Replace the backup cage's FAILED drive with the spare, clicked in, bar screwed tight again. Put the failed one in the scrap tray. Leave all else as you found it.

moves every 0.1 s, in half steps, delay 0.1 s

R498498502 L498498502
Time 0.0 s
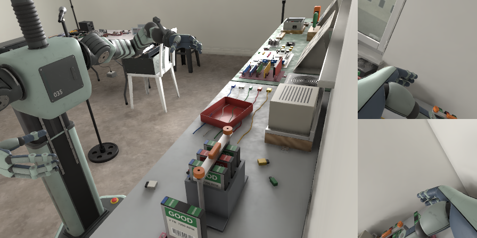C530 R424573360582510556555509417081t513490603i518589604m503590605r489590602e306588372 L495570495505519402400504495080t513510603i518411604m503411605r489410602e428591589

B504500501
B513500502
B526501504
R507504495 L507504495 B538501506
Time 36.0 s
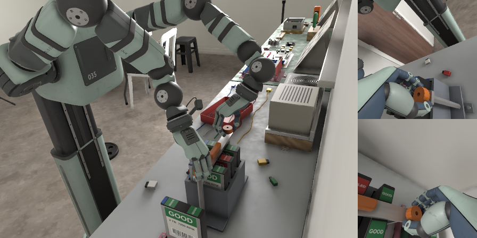C530 R500614382500600500543500410027t513520604i517559605m503559605r489558603e452514391 L523614427499600499599501515026t513481604i517443606m503442605r489443603e504533474

R496496502500458500500t500503500m500501500 L494496503502456500500t499500500i500503499m500501500
R496496502502424500500t499500500i500499500m500499500 L494494503500422500500t501485496i500511497m501503498r500504500
R496496504502406500500t501517495i500490497m500495498r500497500e448480417 L494494501500404500500t503473491i500517495m501507497
R496496502502400500500t503531487i499481493m500489496 L496494500500400500500t504471489i499517494m501508497e511464577
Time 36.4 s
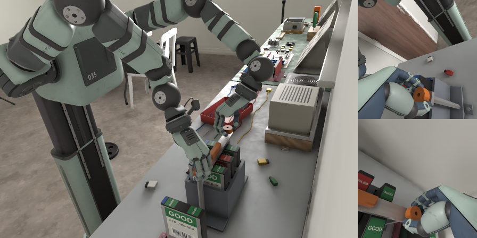C530 R500614382500600500572500431025t513521604i518558606m503559605r489555603e444509381 L523614427500600500586500550022t511479604i518445605m503443605r489447603e506526484

R496496500502402500500t505536482i499477491m501487495 L494492499500404500500t505470488i499518493m500509497
R496494500502404498500t504533485i499480492m501488496 L494490499500404500500t506470487m500510496
R498494500502400498500t503531485i500479492m501488496r500498500 L496490498500400500500t506472488m500511496r500503500
R500492502502396498500t502528487i500481493m501489496 L496490498502398500500t506477492i498516495m501509497
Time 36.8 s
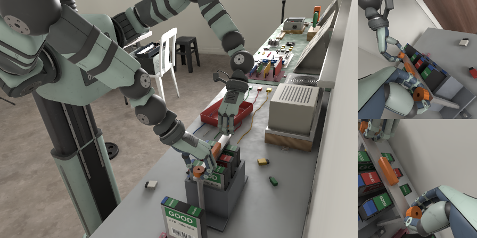C530 R499614382499600500600501497020t514524604i516556605m503557605r489552603e432511363 L523614427500600500529500596020t511477604i519446605m503443605r489449603e506519498

R500492502502392498500t501526490i500484495m501491497 L494494499502394500500t505481494i498514496m501508498e491478509
R502494502502392498500t500522492i500487496m501492497 L496498498500394500500t504484495i499513496m501506498
R504494502502396498500t499518494i500489497m501493498 L498500500500400500500t503487497i500512497
R502494504500402498500t499515495i500491497m500495498 L498500502502404500500t503490498i499510498m500505499
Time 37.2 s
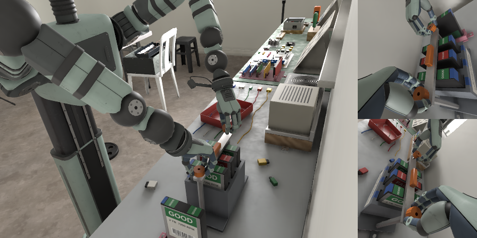C530 R499614381500600500571500570020t514523604i518555605m503556605r489551603e433517360 L522613426500600500451500587021t513478604i518445606m503443605r489452603e503513495

R502496504500404500500t498513496i499494498m500497499 L498502502502406500500t503491498i499509497
R502496504500404500500t498512497i499495499 L498502500502406500500t503492498i499509497
R500498504500402500500t498513497i499494499 L498502502502402500500t502493499i499508498m501504499
R500498504500396500500t499517495i499491498m500495498 L498500502502396500500t501493499
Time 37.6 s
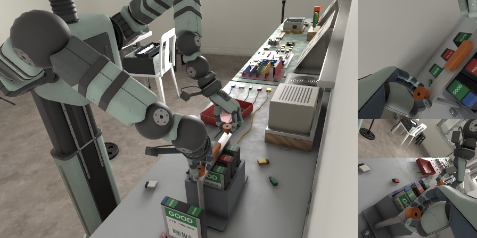C530 R499613381501600500506500600022t514522604i518555605m503557605r489551603e444526366 L523613425500600500406500534022t514478604i518444606m503444606r489452603e495512474

R503496506500410500500t499518494 L498500500502412500500t501491498i499509498
R503496506500440502500t498517495i500491497 L496500502500440500500t501490497m500504498
R501496508500468502500 L494498503500466500500t501491498
Lt501492498i500508498m500504499
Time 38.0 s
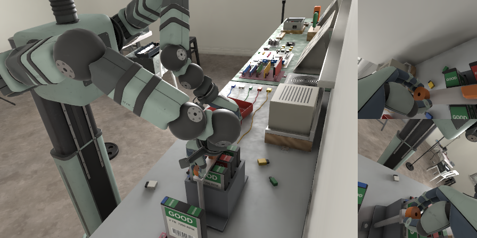C530 R499613381500600501452499588021t514523604i518556605m503557605r489551603e451533372 L523612425500600499402500478022t514479604i517444606m503444605r489452603e490516463

R501496508498498500500 Lt500491498
Rt498518494i499490497m501494498 Lt500489497i500509497
hold
Rt499509498i499495499m500497499 Lt501490498m501505498
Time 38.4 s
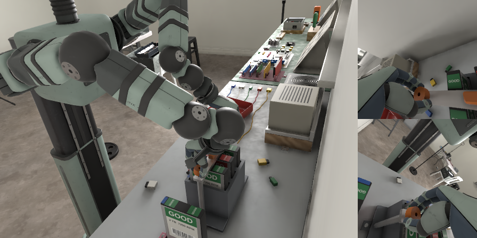C530 R499613381500600500449500586021t514522604i518556605m503557605r489551603e451533372 L523612425501600500403501475022t513479604i518444606m503443606r489452603e490517462

R501498508500498500500t501500500i501500500m499500500 L496502502500498502500
R501500508498518500500t500499500i500501500r500501500 L496502502500518502500t502489497i499510497e512502513
R499502508498550500500m500501500 L496500502500550502500t502488497
R499502508498580502500t499499500i500501500m500502500r500502500 L494500503500580502500t502487496i499510497
